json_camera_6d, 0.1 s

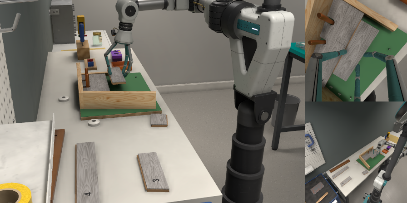R -152 -129 1664, -16 92 36, 96 6 26, 53, tips 0 -40 199, 23 19 198, -22 19 198. Base. Camera 614, 1 -92 -40
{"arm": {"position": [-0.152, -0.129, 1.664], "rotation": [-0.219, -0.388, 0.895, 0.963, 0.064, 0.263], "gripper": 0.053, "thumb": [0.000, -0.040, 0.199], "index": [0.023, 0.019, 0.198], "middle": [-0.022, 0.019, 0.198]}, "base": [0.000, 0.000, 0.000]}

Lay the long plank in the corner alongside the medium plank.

{"arm": {"position": [-0.154, -0.128, 1.691], "rotation": [-0.215, -0.391, 0.895, 0.963, 0.070, 0.262], "gripper": 0.039, "thumb": [0.000, -0.026, 0.197], "index": [0.017, 0.009, 0.196], "middle": [-0.017, 0.009, 0.196]}, "base": [0.000, 0.000, 0.000]}
